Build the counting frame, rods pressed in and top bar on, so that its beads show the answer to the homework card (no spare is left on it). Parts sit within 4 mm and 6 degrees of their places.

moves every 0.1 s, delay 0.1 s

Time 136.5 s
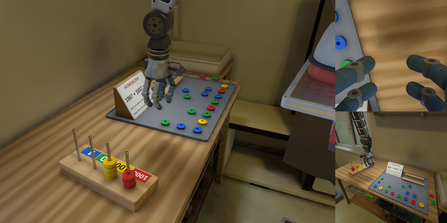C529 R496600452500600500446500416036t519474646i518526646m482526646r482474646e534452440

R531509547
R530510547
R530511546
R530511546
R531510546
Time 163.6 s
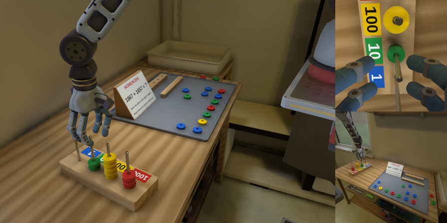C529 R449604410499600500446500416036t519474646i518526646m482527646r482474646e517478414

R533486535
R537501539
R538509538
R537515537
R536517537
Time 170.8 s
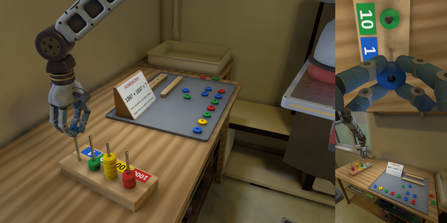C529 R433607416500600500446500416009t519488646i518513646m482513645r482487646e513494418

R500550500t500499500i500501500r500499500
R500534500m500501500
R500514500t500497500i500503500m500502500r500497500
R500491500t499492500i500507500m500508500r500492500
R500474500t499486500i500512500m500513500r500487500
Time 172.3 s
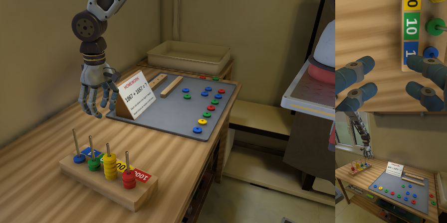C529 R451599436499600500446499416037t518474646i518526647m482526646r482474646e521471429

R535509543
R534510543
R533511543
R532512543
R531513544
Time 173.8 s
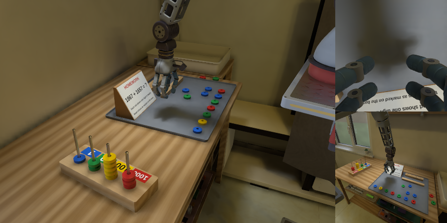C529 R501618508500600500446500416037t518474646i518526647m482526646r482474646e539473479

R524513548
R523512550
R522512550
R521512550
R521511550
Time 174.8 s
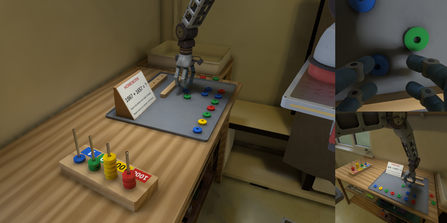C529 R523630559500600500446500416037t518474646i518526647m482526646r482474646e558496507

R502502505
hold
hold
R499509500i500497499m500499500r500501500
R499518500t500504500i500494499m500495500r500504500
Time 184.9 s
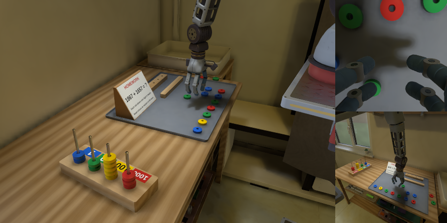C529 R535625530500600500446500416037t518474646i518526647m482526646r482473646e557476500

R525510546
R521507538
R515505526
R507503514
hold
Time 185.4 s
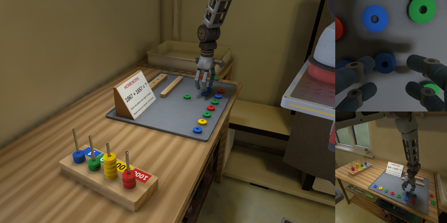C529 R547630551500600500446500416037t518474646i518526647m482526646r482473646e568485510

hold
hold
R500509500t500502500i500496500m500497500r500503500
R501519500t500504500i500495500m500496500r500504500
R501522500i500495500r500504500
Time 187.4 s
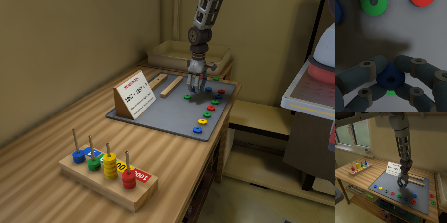C529 R533628536500600501446501416007t519488646i518511646m482511645r482487646e559482503

R465486459
R464485460
R464486459
R464486459
R464487459
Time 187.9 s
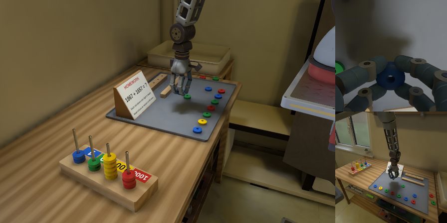C529 R514621514500600501446501416007t519488646i518511646m482511646r482486646e545473487

R464486459
R464487459
R464487459
R464488459
R464487459
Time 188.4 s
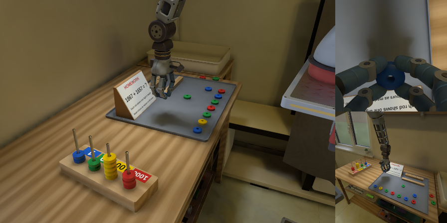C529 R494614492500600501446501416007t519488646i518511646m482511646r482487646e535468470

R464487460
R464488459
R463488459
R463488459
R464488459
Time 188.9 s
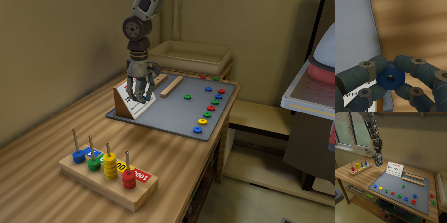C529 R475607470500600500446500416007t519488646i518511646m482511646r482487646e528467453

R464489459
R464489459
R463489459
R463489459
R463489459t499508497i501485494m501486494r501516493
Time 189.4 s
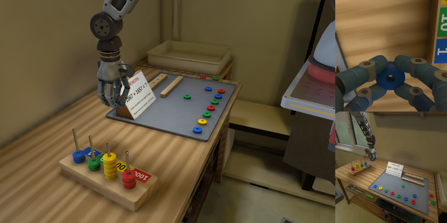C529 R455601448500600500446500416007t519489646i518511646m482511646r482487646e522470438

R464490459i501485493m501486493r501516493
R463489458i501485493m501486493r501516493
R464490459i501485493m501486493r501516493
R466491461t498509496i501485493m501486494r501516493
R472493469i501485493m501486494r501516493
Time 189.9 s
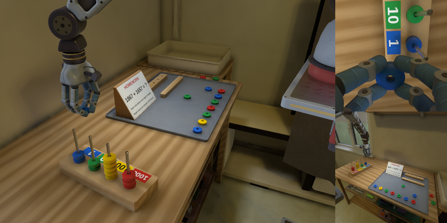C529 R436595426500600500446500416007t519488646i518511646m482511646r482487646e517480425

R480495478i502485493m502486494r502516493
R490498489i502485494m502486494r502516493
R497500496i502485494m502486494r502516493
Ri502485494m502486494r502516493
Ri502485493m502486494r502516493
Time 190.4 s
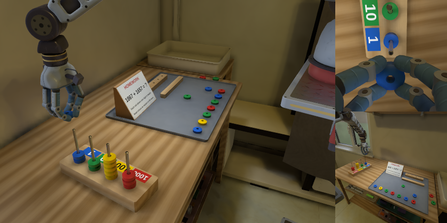C529 R429593418500600500446500416007t519488646i518511646m482511646r482487646e514489419

Ri502485493m502486494r502516493
Ri502485493m502486494r502516493
R503505497i502485493m502486494r502516493
R509514493i502485493m502486494r502516493
R511519492i502485493m502486494r502516493
R507517495i502485493m502486494r502516493
R502514498i502485494m502486494r502516493
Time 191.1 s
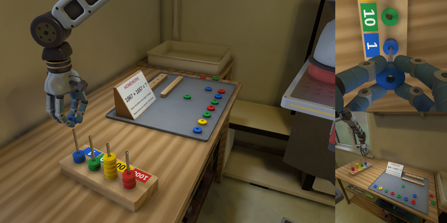C529 R432597416500600500446500416007t519488646i518511646m482511646r482487646e514488418

R500512500i502485494m502486494r502516493
R499509500i502485493m502486494r502516493
R500505500i502485493m502486494r502516493
Ri502485493m502486494r502516493
Ri502485493m502486494r502516493
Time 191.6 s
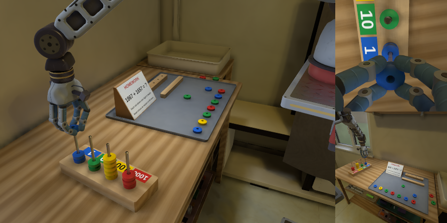C529 R433604415500600500446500416007t519488646i518511646m482511646r482487646e513491418

Ri502485493m502486494r502516493
R500509500t499505498i501492497m501493497r501509497
R500525500t500501500i500499500m500499500r500501500
R500539500t500499500i500501500m500501500r500499500
R500543500
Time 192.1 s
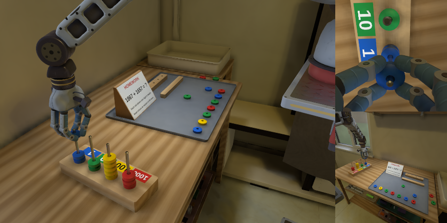C529 R433611415500600500446500416009t519487646i518512646m482512646r482486647e513495418

R500536500t500499500i500501500m500501500r500499500
R500521500t500499500
R500500500t500495499i500505499m500505499r500496499
R500481500t499490500i500511500m500510500r500491500
R501464502t499487500i500515500m500514500r500487500
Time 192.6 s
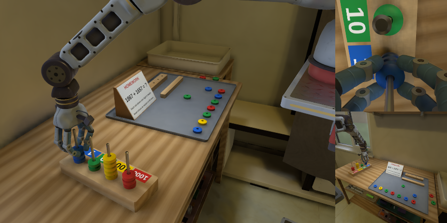C529 R433621415500600500446500416017t519483646i518516646m482516646r482483646e511506417

R504451505t499493500i500509500m500509500r500492500
R512451512i500504500m500504500r500497500
R523459522t500501500
R532473532
R537486537
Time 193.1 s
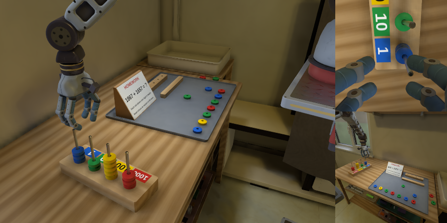C529 R439599422499600500446500416037t518474646i518526646m482526646r482473646e516483420

R540497539
R541503540
R540506540
R540509540
R540510539
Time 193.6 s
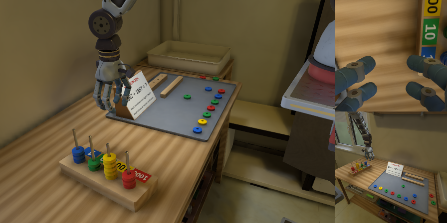C529 R460599443499600500446499416036t518474646i518526646m482526646r482474647e523467433

R540511539
R539511539
R539512539
R540513539
R540512539
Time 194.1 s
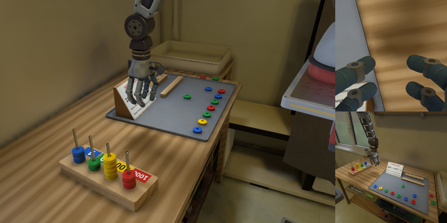C529 R482605464500600500446500416036t518474646i518526646m482526646r482474647e529462447

R539512539
R539513539
R539513539
R539513539
R539513539
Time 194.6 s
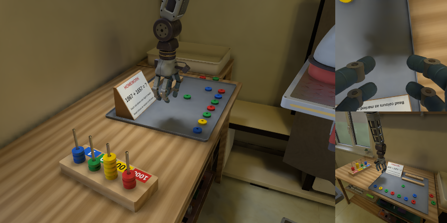C529 R503612485500600500446500416036t518474646i518526646m482526646r482474647e536462464

R540513539
R540513539
R539513539
R539513539
R539513539
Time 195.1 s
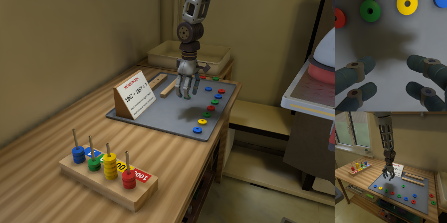C529 R524619506500600500446500416036t518474646i518526646m482526646r482474647e546466483

R539512540
R539512539
R539512539
R539512539
R540512539
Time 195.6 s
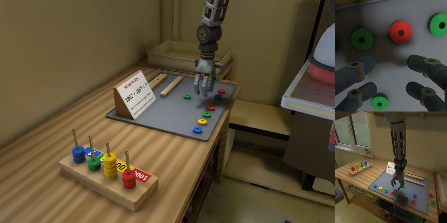C529 R545625527500600500446500416036t518474646i518526646m482526646r482474647e560472500

R539511539
R534509534
R526506526
R516504516
R507502507
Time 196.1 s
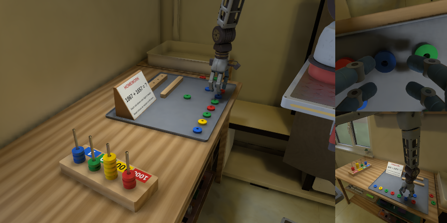C529 R562630545500600500446500416036t518474646i518526646m482526646r482474647e576479512

R501500501500500500500
hold
hold
hold
R500510500t500503500i500497500m500498500r500503500
R500519500t500504500i500496500m500496500r500505500
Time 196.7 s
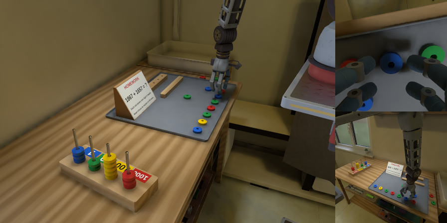C529 R563630545500600500446500416036t518474646i518526646m482526646r482474647e577480513

R500522500t500504500i500496500
R499518501t500504500i500496500m500496500r500505500
R500513500t500504500i500496500m500496500r500505500
R500508500t500504500i500496500r500505500
Rt500504500i500496500m500496500r500505500
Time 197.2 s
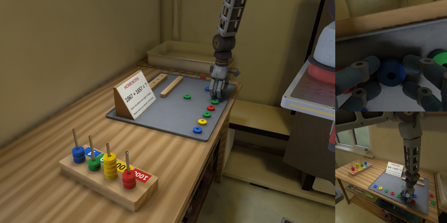C529 R563639546500600500446500416025t518480646i518521646m482521646r482480647e576488515

Rt500504500i500496500m500496500r500505500
R500500500t500504500i500496500r500505500
R500499500t500504500i500496500m500496500r500505500
R499492499t500504500i500501500m500496500r500499500
R496484496t500499500r500499500
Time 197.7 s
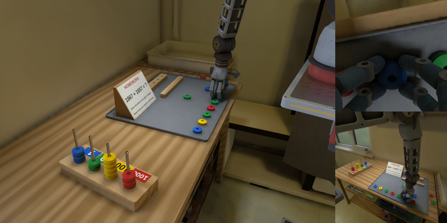C529 R563640546500600500446500416015t518486646i518517647m482517646r482486647e576489515

R486480487t500503499i500493498m500496499r500507498
R476481478t500507497i500486495m500491496r500515494
R469482470t500512495i500482493m500486494r500519492
R465483466m500486494
R462483464t500509496i500485494r500515493
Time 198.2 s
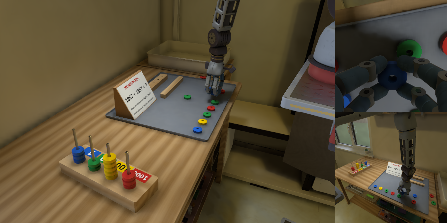C529 R554631537500600500446500416010t519489646i518514646m482513646r482489646e569479509

R462484464
R462484464r500515494
R462485464t499507497
R462485463
R462486464
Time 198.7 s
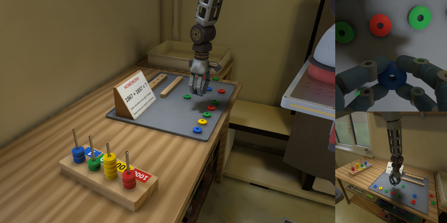C529 R534622518500600500446500416008t519490645i518514646m482512645r482489646e554470494

R462486464
R462487463
R462487463
R462487464
R462487464
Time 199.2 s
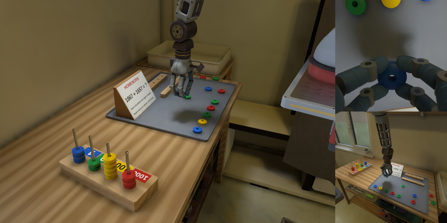C529 R513615498500600500446500416008t519490645i518514646m482512645r482489646e542464476

R461487464
R461488463
R461488463
R461488463500500500500
R461488464
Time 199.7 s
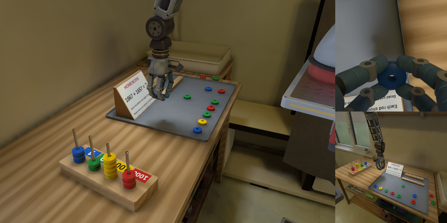C529 R493608478500600500446500416008t519489646i518514646m482513645r482489646e533462459

R462489463
R462489463
R461490463
R461490464
R461490464
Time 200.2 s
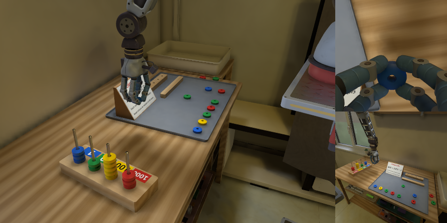C529 R472602459500600500446500416009t519489646i518514646m482513645r482489646e527464444

R461490463
R461491463
R461491463
R461492463
R460492463
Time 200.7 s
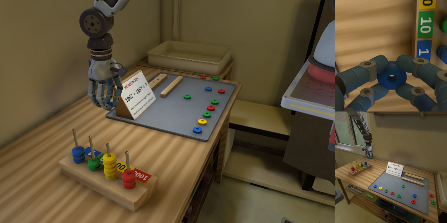C529 R451597439500600500446500416009t519489646i518514646m482513645r482489646e521471431

R461493463i501486494m501488495r501515493
R463495465
R471497472
R479498480i501486494m501488495r501515493
R489499490i501486494m501488495r501515493
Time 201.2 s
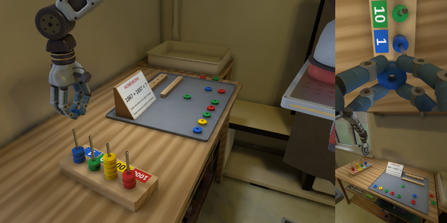C529 R432594420500600500446500416009t519489646i518514646m482513645r482489646e515485420

Ri501486494m501488495r501515493
Ri501486494m501488495r501515493
Ri501486494m501488495r501515493
R501501499i501486494m502488495r502515493
R507509496i502486494m502488495r502515493
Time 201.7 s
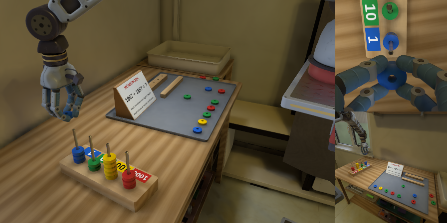C529 R429593418500600500446500416009t519489646i518514646m482513645r482489646e514488419

R512517493t498508496i502486494m502488495r502515493
R509519495i502486494m502488495r502515493
R503516498i502486494m502488495r502515493
R500514500i502486494m502487495r502515493
R500511500i502486494m502487494r502515493
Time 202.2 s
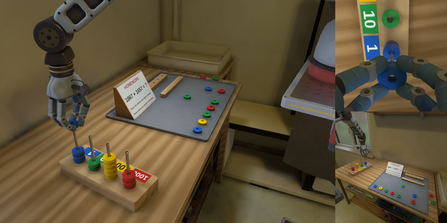C529 R433601416500600500446500416009t519489645i518514646m482513645r482489646e514489418

R500507500i502486494m502487494r502515493
Ri502486494m502487494r502515493
Ri502486494m502487495r502515493
Ri502486494m502488495r502515493
R500502500t499506497i501489496m501491496r501511495
R500513500t500502499i500496499m500497499r500504499
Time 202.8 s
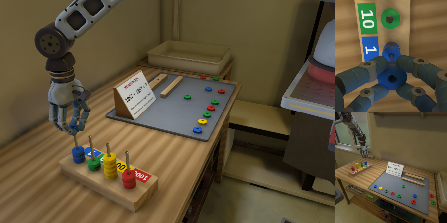C529 R433604416500600500446500416009t519489645i518514646m482513645r482489646e513491418

R500526500t500499500i500501500m500501500r500499500
R500534500
R500533500t500499500i500501500r500499500
R500523500t500499500m500501500
Rt500497500i500502500m500503500r500498500
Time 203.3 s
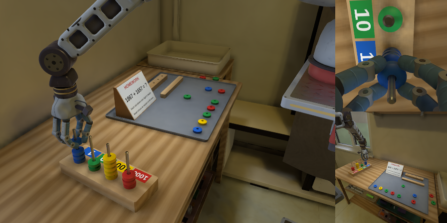C529 R433616416500600500446500416013t519487646i518516646m482515646r482487646e511501418

R500489500t499492500i500507500m500508500r500491500
R502473501t499486500i500513500m500513500r500485499
R506459507t500487501i500514500m500513501r500485500
R512455516500501500500t500491501i500509500r500490500
R521462528500503500500i500503500m500503500
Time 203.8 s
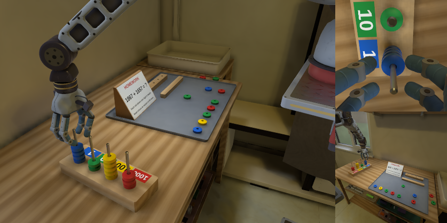C529 R434609417500600500446500416037t518474646i518527646m482526646r482474646e513494418

R528474537500505500500m500501500r500499500
R532485543500508499500
R533490544500510499500
R532494546500511499500
R531496547501512500500
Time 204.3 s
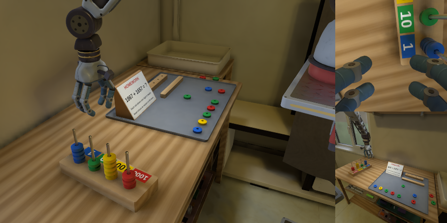C529 R448596436499600500437499423044t518470647i518530646m482530646r482470646e520472429

R531499548501513500500
R531499547500514499500
R529499548500515499500
R528500549500516500500
R528500549500516500500
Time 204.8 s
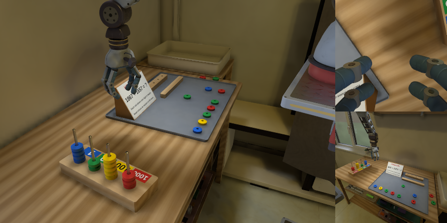C529 R464595462500600500420500441044t518470647i518530646m482530646r482470646e527463445

R527501550500517499500
R526500550501517499500
R526501550501517500500
R525501550500517500500
R523502552500517500500
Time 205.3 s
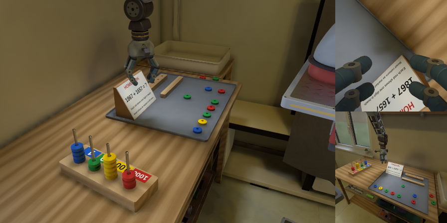C529 R479595488500600500405500468044t518470647i518530646m482530646r482470646e535461461

R522502552501517500500
R522503552501517500500
R521504552500517500500
R521505552500516500500
R519505553500515500500
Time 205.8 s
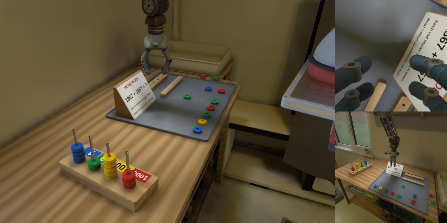C529 R491596516500600500400500499044t518470647i518530646m482530646r482470646e542464477

R519507553500515499500
R517510553501514499500
R517512552501513500500
R516515552501512500500
R515519551501510500500
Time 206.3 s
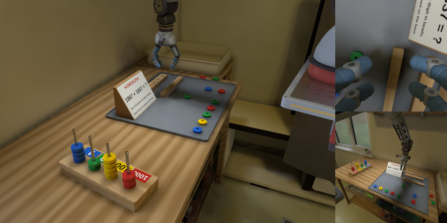C529 R500601544500600500403500526044t518470647i518530646m482530646r482470646e549476492

R512526548501508500500
R511532545500507500500
R508540536500505500500
R506544526501503501500
R503539515
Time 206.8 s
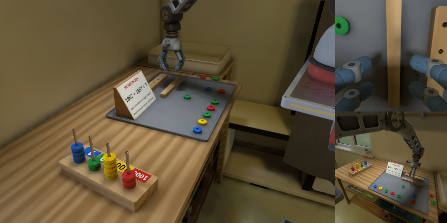C529 R507616568501600499408501540044t518470647i518530646m482530646r482470646e554501505

R502530507
R500516502
hold
hold
hold
